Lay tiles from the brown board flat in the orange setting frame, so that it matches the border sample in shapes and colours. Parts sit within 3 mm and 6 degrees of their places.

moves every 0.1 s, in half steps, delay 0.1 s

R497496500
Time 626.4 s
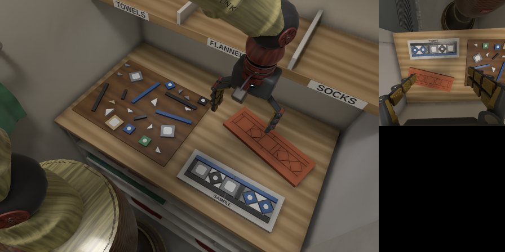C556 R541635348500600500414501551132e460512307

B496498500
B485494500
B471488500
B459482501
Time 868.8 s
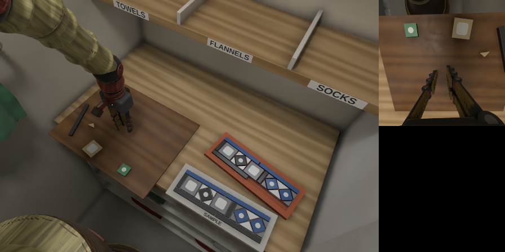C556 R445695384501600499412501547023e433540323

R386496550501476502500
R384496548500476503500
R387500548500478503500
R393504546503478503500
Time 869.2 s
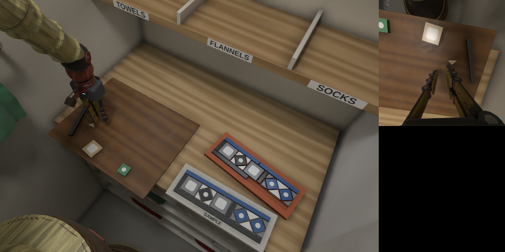C556 R420695394501600499405501531023e419543328

R406506540503480503500
R426506532501486502500
R455506521501492502500
R476508509501494502500
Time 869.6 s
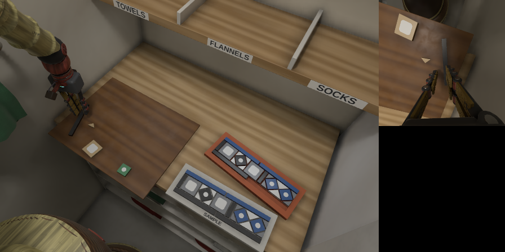C556 R404697401501600500402501520023e411547332

R493504504
R499502498
R502498499
hold
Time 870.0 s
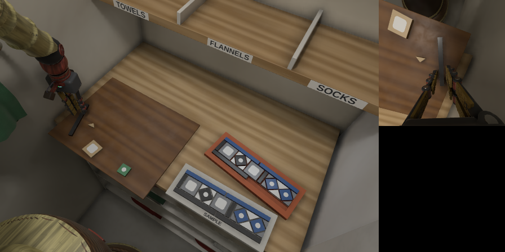C556 R403698402501600500402501519023e410549333

hold
hold
hold
R505496496
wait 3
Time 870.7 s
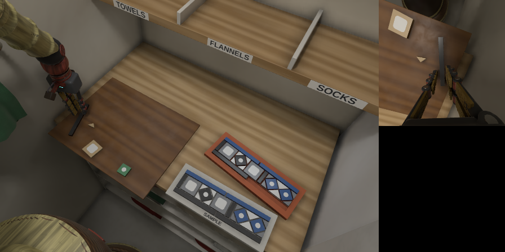C556 R404698402501600500402500519023e410548333

R500506497
R500514497
R500516497
R500510497
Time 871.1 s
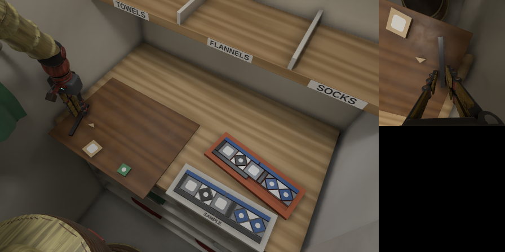C556 R404701402501600500402501519023e410550334

R502504496
hold
hold
R500498497500500500487
hold
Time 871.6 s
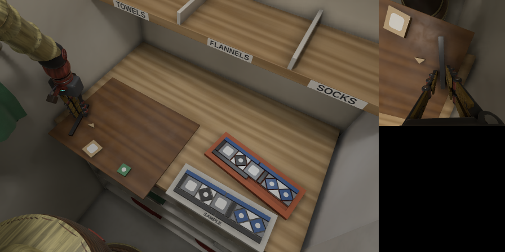C556 R404702402501600500402500519023e410551335

hold
hold
hold
hold
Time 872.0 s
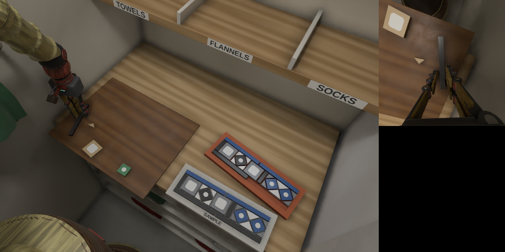C556 R404702402501600500402501519019e410551335

hold
hold
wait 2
R500484497
R503472497
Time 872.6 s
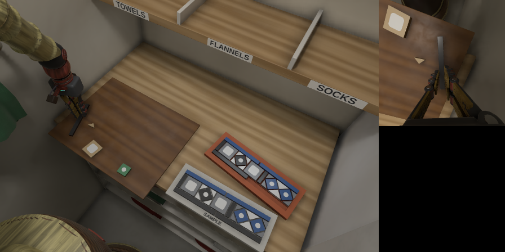C556 R404702401501600500402501519014e410550334

R518462490501496502500
R542462479500492500500
R575470465500488500500
R599484453498482501500
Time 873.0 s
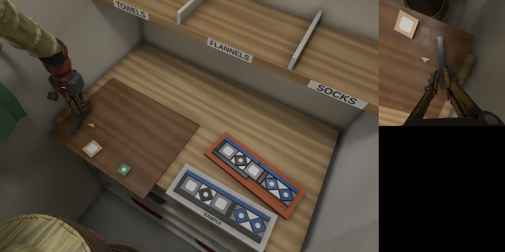C556 R410695399500600501401500515014e415544330

R613494446498480501500
R618496445499480498500
R619496444500478497500
R619496444500478497500
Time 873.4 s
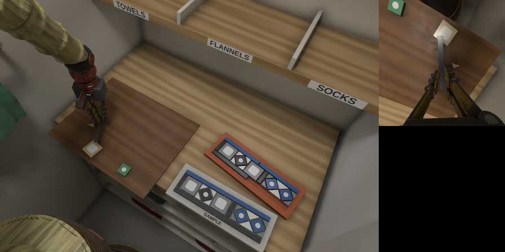C556 R434695388499600500400499501014e429540324

R619496444499478498500
R619496444499478498500
R619498444499480498500
R619498444500480497500
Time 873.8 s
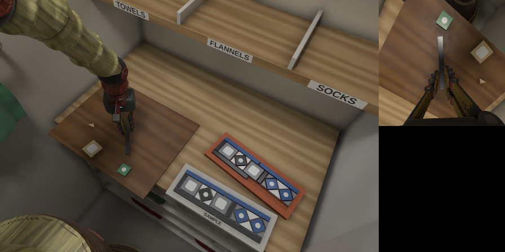C556 R459694376499600500401499484014e443539318

R621496445500478497500
R621496445500478497500
R621496445497478497500
R621496445497478497500
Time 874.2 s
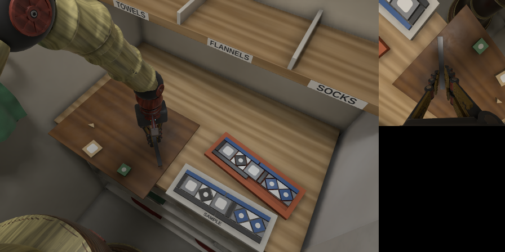C556 R482694366499600501404499471014e453539313

R621496445500478497500
R621498445500478497500
R621496445500480497500
R621496445499480498500
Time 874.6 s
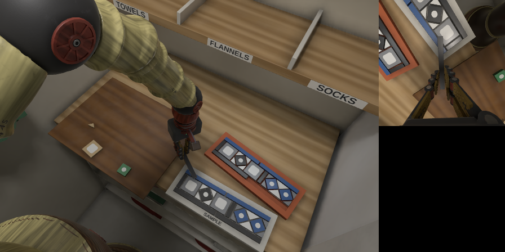C556 R511694353499600501411500454014e470541305

R621496445499478498500
R622498447499478498500
R622496447500478497500
R619498447500478497500
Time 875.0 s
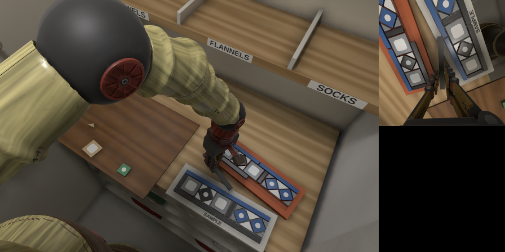C556 R537694342499600500419499441014e484546299

R618498448499480496500
R613500452499480496500
R595502458500482497500
R574504468499486498500
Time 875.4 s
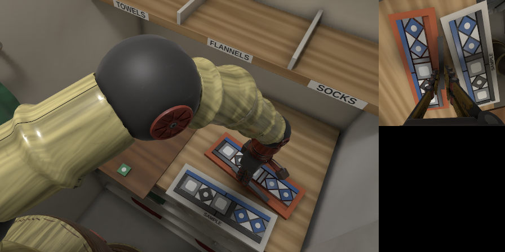C556 R561695331499600500429500429014e496553293

R548504479499492498500
R524504488500496497500
R506504495500498497500
hold
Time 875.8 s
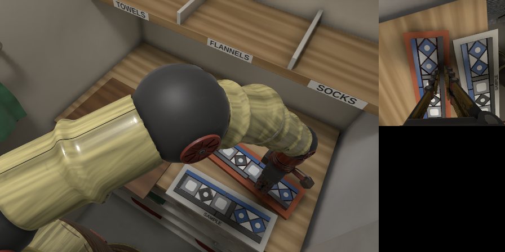C556 R570697326499600500433500426014e500557292

hold
R498496501
hold
hold
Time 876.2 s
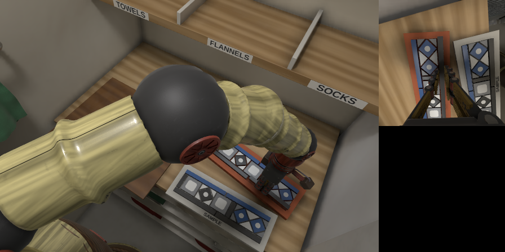C556 R570697327500600500433500425014e500557292

hold
hold
R496496501
R493496501
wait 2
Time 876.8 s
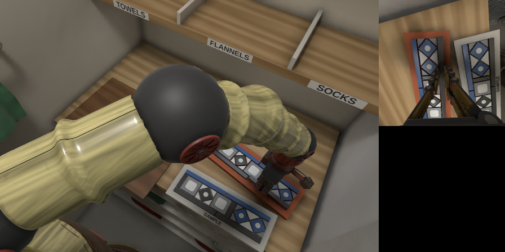C556 R570697327500600500433500426014e499557292

hold
R500502500
R500508500
R497510500
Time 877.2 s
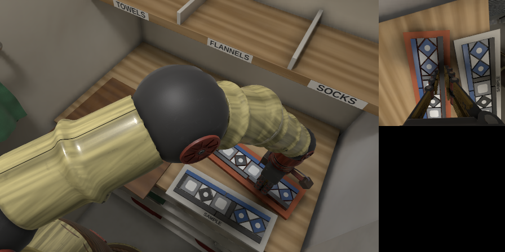C556 R570698327500600500433500425014e500558292

R497506500
hold
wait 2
R496498498
hold
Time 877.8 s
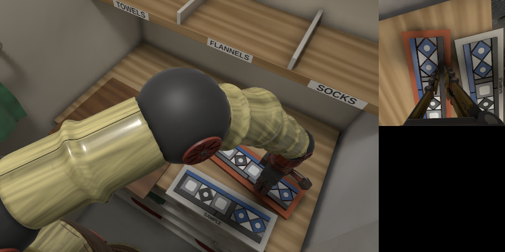C556 R570700327500600500433500425014e500559292

R496498498
hold
hold
hold
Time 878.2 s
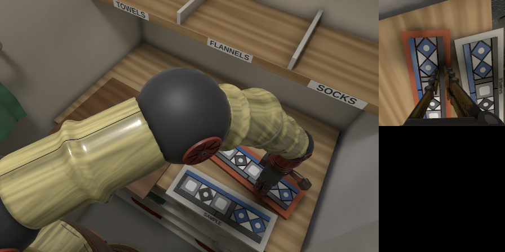C556 R570700327500600500433500425014e500559292

hold
R499496498500500500510
R499496498500500500505
hold
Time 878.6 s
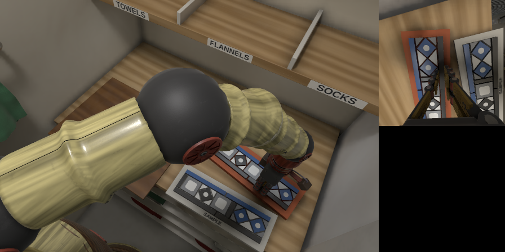C556 R570700327500600500433500425014e500559292

hold
hold
hold
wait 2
R497476500
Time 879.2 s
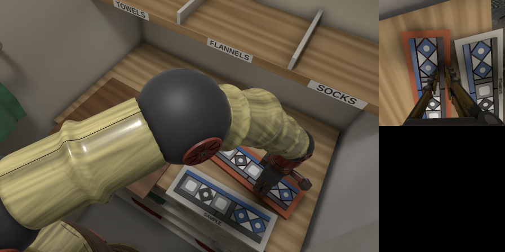C556 R570700327500600500433500425019e500559292

R497450500
R497418503
R495404507500498500540
R495412512500498500540
